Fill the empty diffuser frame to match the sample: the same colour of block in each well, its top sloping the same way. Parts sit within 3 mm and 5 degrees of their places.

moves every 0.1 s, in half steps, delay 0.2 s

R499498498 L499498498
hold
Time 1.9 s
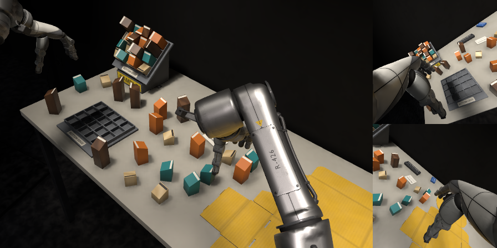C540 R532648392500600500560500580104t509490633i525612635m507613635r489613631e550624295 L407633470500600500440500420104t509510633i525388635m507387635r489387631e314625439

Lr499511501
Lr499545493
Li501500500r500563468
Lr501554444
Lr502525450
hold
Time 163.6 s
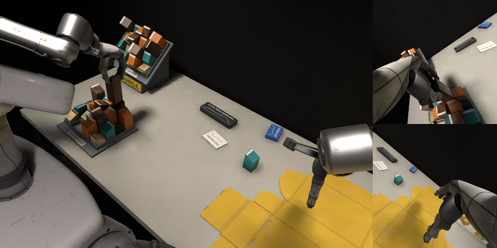C540 R583646369500600500560500580104t509490633i525612635m506613635r489613631e575611263 L447656478500600501435501424032t514475634i526427635m506427635r489455561e343587446

L499524485t503465488
L498508494498502501500t503465488
Lt503465488
Lt503465488
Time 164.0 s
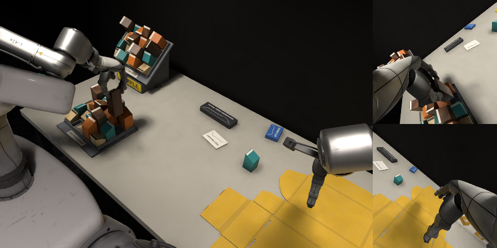C540 R583646369500600500560500580104t509490633i525612635m506613635r489613631e575611264 L447661473500600500432500427032t514475634i526427635m506427635r489453560e343588447

Lt503465488
L499504498498500501500t503465488
L499514498t503465488
L499532498499502503500t503465488
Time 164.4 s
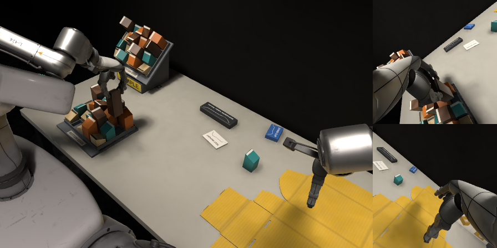C540 R583646369500600500560500580104t509490633i525612635m506613635r489613631e575611263 L447661473500600500432499427032t514475634i526427635m506427635r489453560e343588447

L499550498t503465488
L499562498500500500500t503465488e517516519
L497564499t503465488e517518519
L497552497t503465488
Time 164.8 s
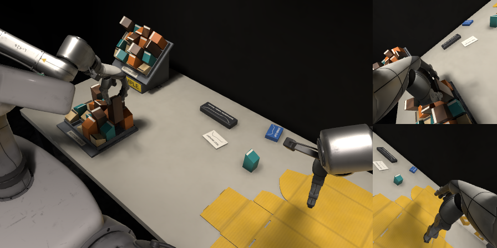C540 R583646369500600500560500580104t509490633i525612635m506613635r489613631e575611263 L448671473498600499431498427032t514475634i526427635m506427635r489453560e346591450

L499538496t503465488
L497524499t503465488
L497518499t503465488
L499516498t503465488
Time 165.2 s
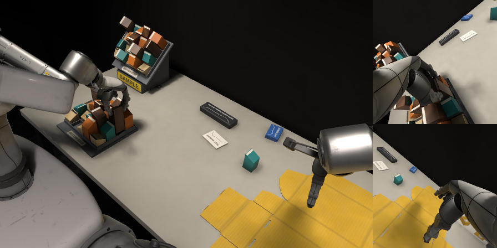C540 R583646369500600500560500580104t509490633i525612635m506613635r489613631e575611263 L447680473498600499431498427032t514475634i526427635m506427635r489453560e348595453

L499516498t503465488
L497512499t503465488
L497508499t503465488
Lt503465488
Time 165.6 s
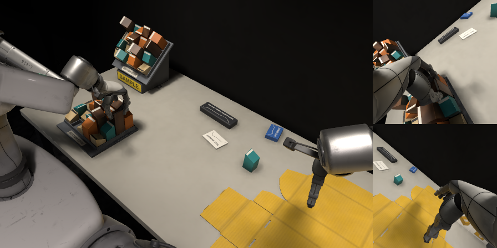C540 R583646369500600500560500580104t509490633i525612635m506613635r489613631e575611263 L447684473499600499431498427032t514475634i526427635m506427635r489453560e349596454

Lt503465488
Lt503465488
Lt503465488
Lt502473492i498514496m500512496
L499500498t500491498i499505499m500504499
Lt500501500i500499500m499500500
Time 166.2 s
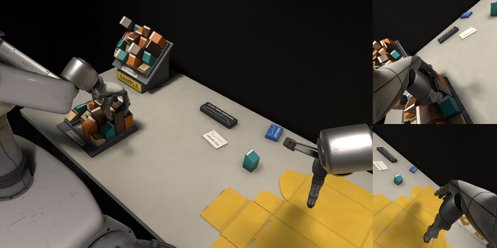C540 R583646369500600500560500580104t509490633i525612635m506613635r489613631e575611263 L447685473499600499431498427032t514475634i526427635m507427635r489453560e349597454

Lm500499500
Li500499500m500499500
Lt500500499i500499500m500499500
L497496499t500502500i500497500m500497500
L499482498t499505500i500492500m500493500r500502503
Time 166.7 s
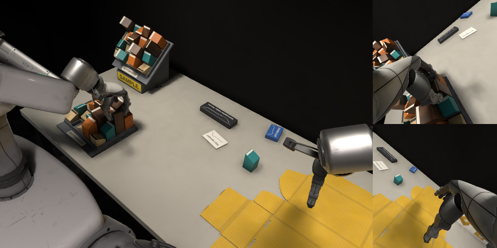C540 R583646369500600500560500580104t509490633i525612635m506613635r489613631e575611263 L447685473499600499431498427037t514478634i526425635m506425635r489453560e349597454

L506468498t499507500i500491500m500491500r500501505
L530460490t499504500r500501506
L559460482r500501506e557476523
L595470474r500501505e596476539
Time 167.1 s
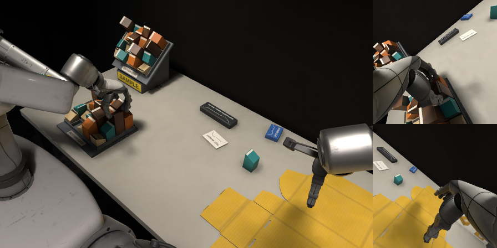C540 R582646369500600500560500580104t509490633i525612635m506613635r489613631e575611263 L450679472499600499431499427051t513484634i526416635m506416636r489454565e350595454

L618480468t500499500r500502504e626480545
L629488462502500499500r500501503e642486542
L631494461e645492533
L629498462e644498520
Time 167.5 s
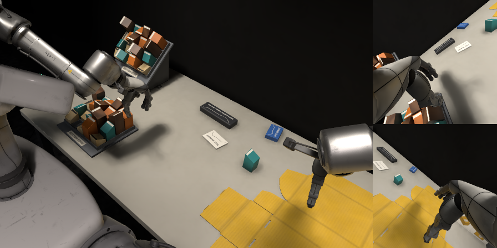C540 R583646369500600500560500580104t509490633i525612635m506613635r489613631e575611264 L474675466498600499431498427052t513483634i526415635m506415636r489456570e374590462

L627500463501500497500e643506510
L627506463e640508500
L629508462e638512490
L627510464e631520482
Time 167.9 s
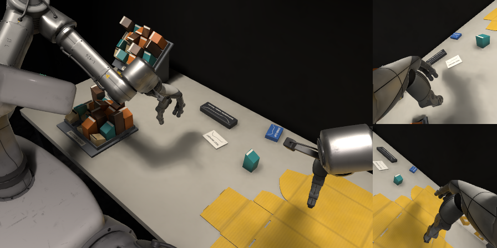C540 R583646369500600500560500580104t509490633i525612635m506613635r489613631e575610263 L501676458499600499432499427052t513483634i526415635m506415636r489456571e405590464

L627512465e628524473
L625514463e627526463
L625516463e620532456
L625520465e618538449
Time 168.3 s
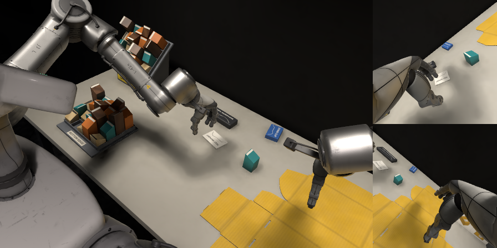C540 R583646369500600500560500580104t509490633i525612635m506613635r489613631e575611263 L529679450498600499432498427052t513483634i526415635m506415636r489456571e433593458

L624524466502498495500e613546442
L614528469
L597530475
L566528483
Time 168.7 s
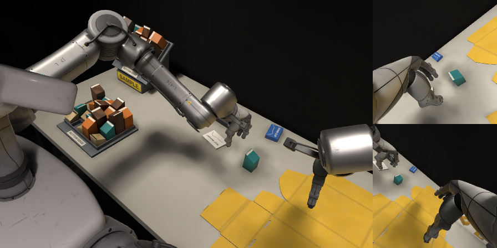C540 R583646369500600500560500580104t509490633i525612635m506613635r489613631e575611264 L556684442499600500432499426052t513483634i526415635m506415636r489456571e456602446

L533524493
L511512501
hold
hold
